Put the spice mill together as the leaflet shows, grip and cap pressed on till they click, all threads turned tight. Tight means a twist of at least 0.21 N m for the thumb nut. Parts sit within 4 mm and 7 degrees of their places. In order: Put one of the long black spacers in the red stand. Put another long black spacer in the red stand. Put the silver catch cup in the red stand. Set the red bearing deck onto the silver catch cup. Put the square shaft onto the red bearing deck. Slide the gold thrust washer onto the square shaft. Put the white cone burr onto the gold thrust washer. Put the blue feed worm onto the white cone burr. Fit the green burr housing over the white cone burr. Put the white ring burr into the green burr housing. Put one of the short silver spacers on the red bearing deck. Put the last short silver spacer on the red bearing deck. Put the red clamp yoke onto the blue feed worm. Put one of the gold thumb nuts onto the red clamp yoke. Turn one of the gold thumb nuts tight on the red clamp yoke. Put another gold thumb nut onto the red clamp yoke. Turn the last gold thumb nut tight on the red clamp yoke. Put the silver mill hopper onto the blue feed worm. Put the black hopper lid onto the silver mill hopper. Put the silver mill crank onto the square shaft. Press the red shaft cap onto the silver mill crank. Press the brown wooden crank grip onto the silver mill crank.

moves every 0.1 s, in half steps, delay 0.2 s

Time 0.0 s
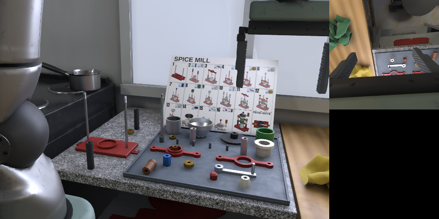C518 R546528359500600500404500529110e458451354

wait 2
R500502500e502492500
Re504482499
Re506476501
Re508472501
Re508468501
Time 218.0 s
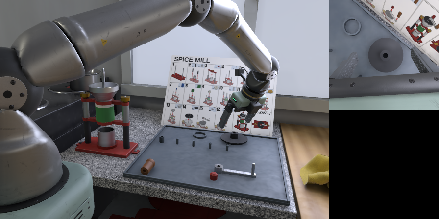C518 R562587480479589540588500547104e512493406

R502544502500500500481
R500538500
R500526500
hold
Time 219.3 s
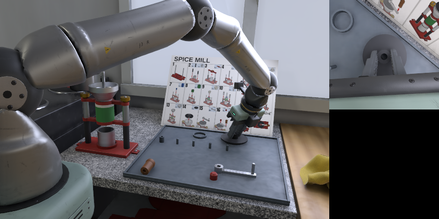C518 R562598480479589540589500546024e514500407

R496460499
R484434499500498500500e485444484
R467416497
R446416492500496500500
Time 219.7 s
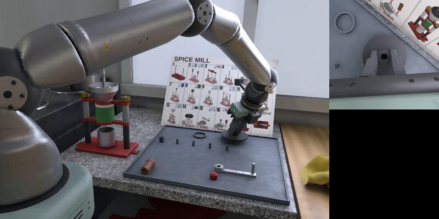C518 R562594480479589541589500546024e513497407

R428428491500494500500
R418440491498494500500
R409448490498492502500
R407450488500492502500
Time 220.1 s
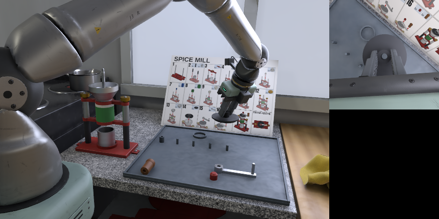C518 R551576479478589540587499549024e506478402

R407450488500494500500
R407450488498494500500
R409452490498492500500
R409450488500492502500
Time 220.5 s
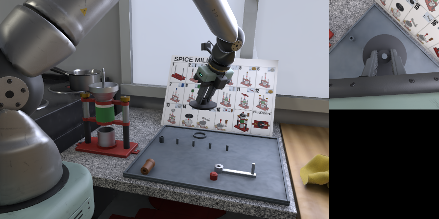C518 R530565476476589539585499553024e494461398

R407450488500494502500
R407450488500494500500
R409452490498492500500
R409450488498492502500
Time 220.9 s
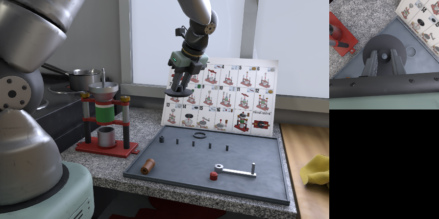C518 R510554473474589538582500557024e481449392

R409450488500492500500
R407450488500494500500
R407452490500494500500
R409452490498492500500
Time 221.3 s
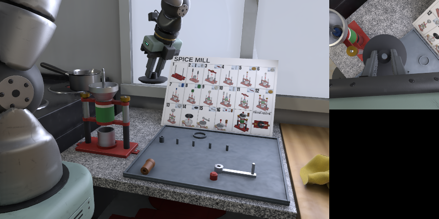C518 R489543471472589536579499561024e467440385

R409450488498492502500
R407452488500494502500
R413460489500494500500
R438492492
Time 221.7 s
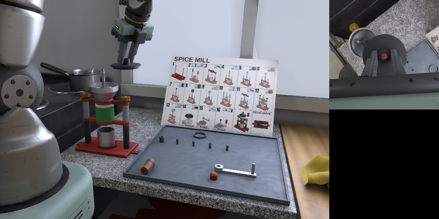C518 R469532468470589534576500565024e455435376

R465520497500498502500
R486520500500498502500
hold
hold
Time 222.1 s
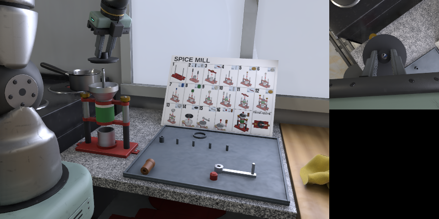C518 R455529466469589533574500568024e450433371

R502500500
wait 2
R500510500
R500520498
R500520498
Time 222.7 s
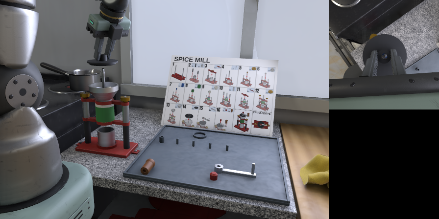C518 R454530466469589533573500568024e450433372

R500516500502500500500
R500516500
R500518500
R500530500
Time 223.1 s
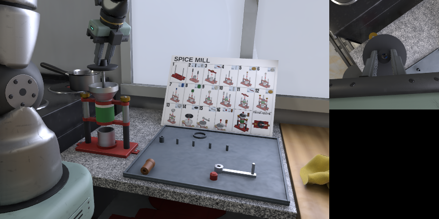C518 R454534466469589534573500568024e451433373

R500542500
R500544500
R500536500
R500526500e516506512
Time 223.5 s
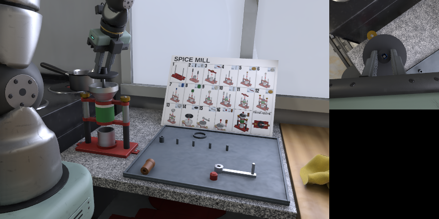C518 R454541466469589534573500568024e453434377

R500516500e513504508
R500508500e507502503
R500502500
hold
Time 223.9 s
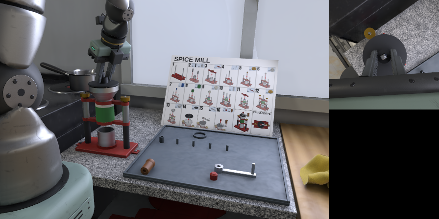C518 R454548466469589534573500568024e456436380

hold
hold
R500500500500500500516
hold
hold
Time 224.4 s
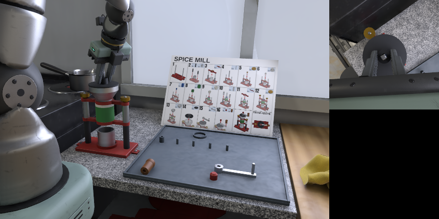C518 R454548466469589534573500568024e456436380

hold
R500490500
R500474500
R513466492498498498500
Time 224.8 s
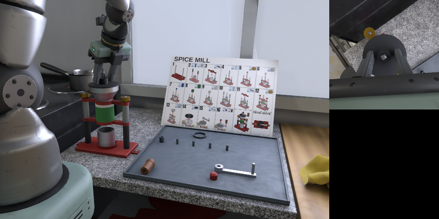C518 R454548466469589534573500568040e457436380

R536466482495494495500
R560484470493490493500
R575518462491486491500
R583542461491486491500
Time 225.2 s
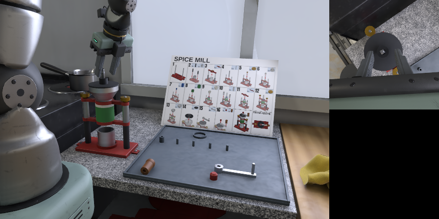C518 R458541464470590532572499570040e454434376

R583550459491484491500
R584548456490484489500
R587546458492486487500
R585546460492486487500
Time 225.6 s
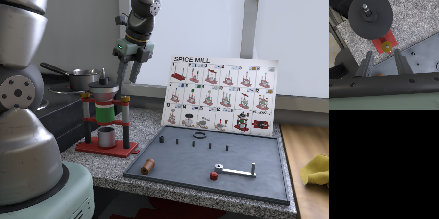C518 R475548455473594522563500577040e460436379

R585548458492486489500
R585548458492484489500
R585546458492484487500
R585546460492486487500
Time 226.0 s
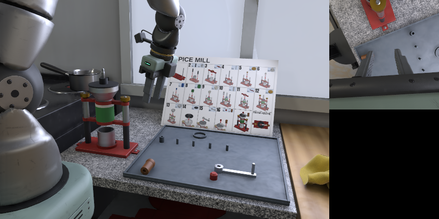C518 R494559446479597514554500584040e469440384

R585546460494486487500e546524511
R585546458494484487500
R585544458494484487500
R585544462496486486500
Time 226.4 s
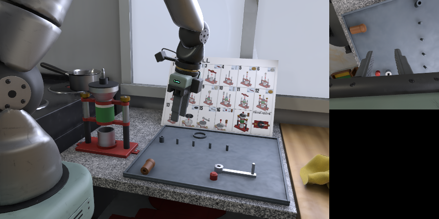C518 R516570436488599506542500591040e482447388

R585544460496486486500
R570544467496488488500
R545540479497492492500
R522528488499496496500
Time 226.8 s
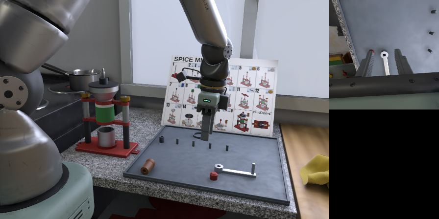C518 R533579428496600501533500594040e489453390

R510512496
R502500500500500498500
hold
hold
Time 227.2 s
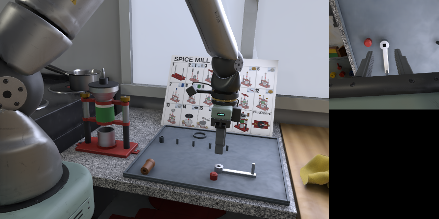C518 R539585425499600500529500596040e494457391

R500518500500500500494
R500538502
R500554502
R500562500
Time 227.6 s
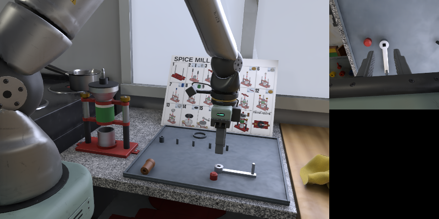C518 R539586425500600500529500596034e494457392

R500556498
R500540500
R500520500
hold
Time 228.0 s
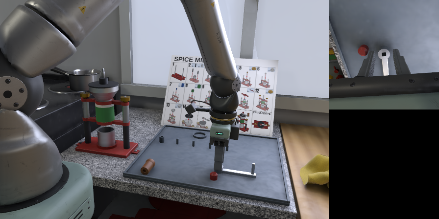C518 R539599425500600500529500596034e499465396

hold
hold
R500500500500500500465
hold
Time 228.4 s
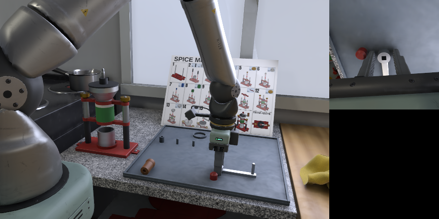C518 R539602425500600500529500596034e500466397

hold
hold
R500490500
R498472500
R492448503
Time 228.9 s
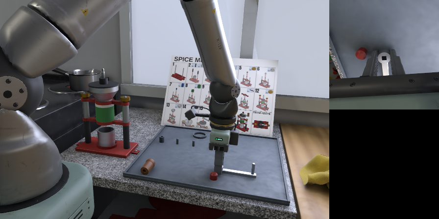C518 R539602425500600500529500596022e500466397

R481426509e462452476
R466418515
R449422524
R434432533
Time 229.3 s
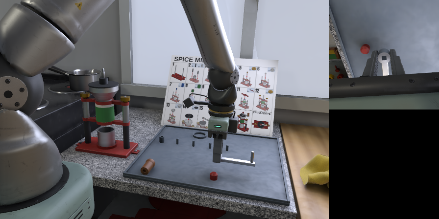C518 R537591426500600500529500596022e495459393

R425442536
R423448538
R421450539
R421450537
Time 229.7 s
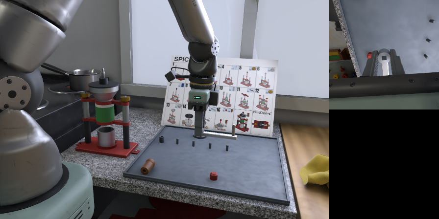C518 R521574434500600500529500596022e477447391

R421450537
R421450539
R421450539
R421450539
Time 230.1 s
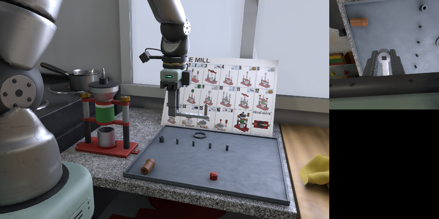C518 R506564441500600500529500596022e468442389

R423450538
R423450538
R421448539
R421450539
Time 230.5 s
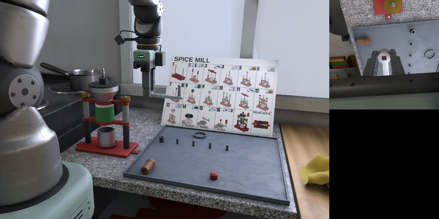C518 R488553450500600500529500596022e457438386

R421450537
R423450536
R423450536
R434464533
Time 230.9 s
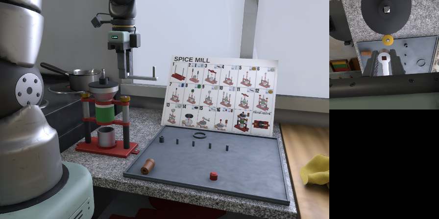C518 R470541458500600500529500596022e450436383

R453486524
R474500514
R489502506
hold
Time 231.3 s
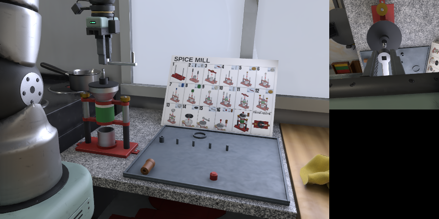C518 R456534465500600500529500596022e447436384

hold
hold
R502508500
R502516500
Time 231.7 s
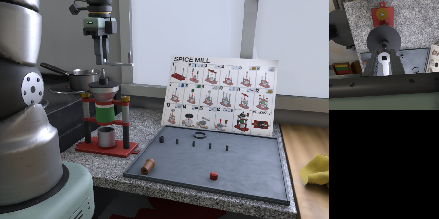C518 R455534465500600500529500596022e447436384

R502518500
R500516498
R500514500
R500514500
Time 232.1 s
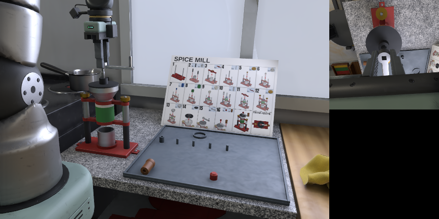C518 R455537465500600500529500596022e447437385

R500518500
R500520500
R500522500
R500520500e509504509
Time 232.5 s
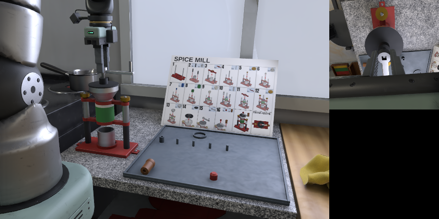C518 R455541465500600500529500596022e447437387

R500512500
hold
hold
hold
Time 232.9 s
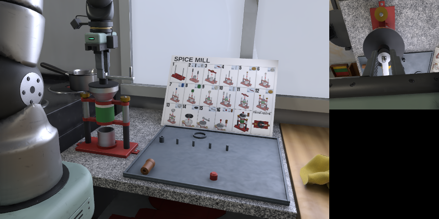C518 R455544465500600500529500596022e449438389

R500500500500500500520
hold
hold
hold
R500496500
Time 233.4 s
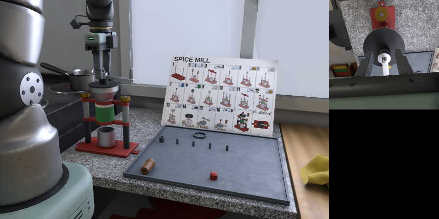C518 R455544465500600500529500596042e448438389

R500484500
R500464500
R504438497
R513420492500498500500
R537432478500490500500
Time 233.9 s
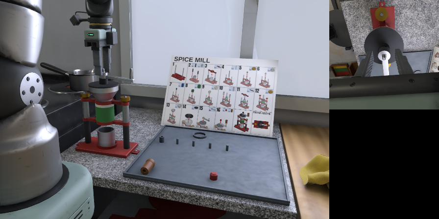C518 R455540465500600500529500596042e448437387

R561458462500482500500
R575494452500478500500
R581520449500476500500
R583534448498476500500
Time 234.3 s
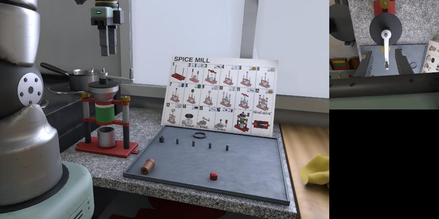C518 R463526461500600501522499598042e448434378

R583536448498478500500
R583536446500478500500
R581536449500476498500
R581536449500476498500
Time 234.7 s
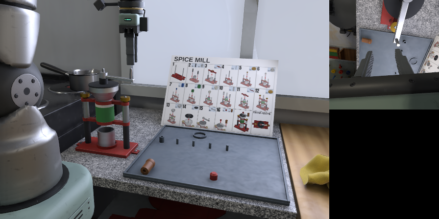C518 R481533449499600500504500600042e451434374

R581536449500478500500
R583534448500478500500
R581534449500476498500
R581538449500476498500
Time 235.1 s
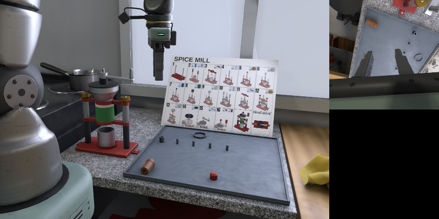C518 R499541438499600500486500599042e456434374

R579542451500478500500
R576550454500480500500
R568560457500480498500
R559572462500482498500
